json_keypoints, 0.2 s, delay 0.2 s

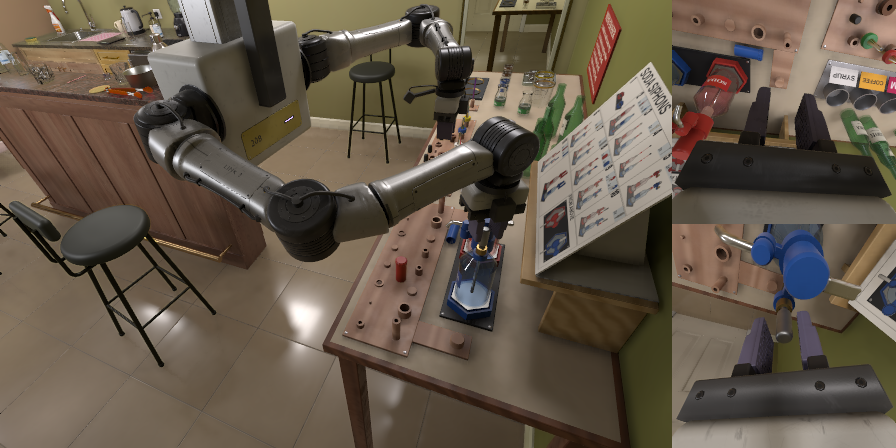R 623 -36 280, 0 0 -100, 77 64 0, 29. L 418 299 283, 0 0 -100, -16 99 0, 29. Base. Camera 712 -587 751, -48 60 -65, 83 55 -10
{"right": {"points": [623.1, -36.3, 399.8, 604.1, -51.4, 279.8, 641.6, -20.5, 279.8]}, "left": {"points": [418.4, 298.4, 403.2, 414.2, 323.0, 283.3, 422.2, 274.4, 283.2]}, "base": [0.0, 0.0, 0.000]}

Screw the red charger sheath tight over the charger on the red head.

{"right": {"points": [623.0, -36.5, 441.5, 603.9, -51.5, 321.5, 641.4, -20.7, 321.6]}, "left": {"points": [418.5, 298.4, 403.3, 414.3, 322.9, 283.3, 422.4, 274.3, 283.3]}}
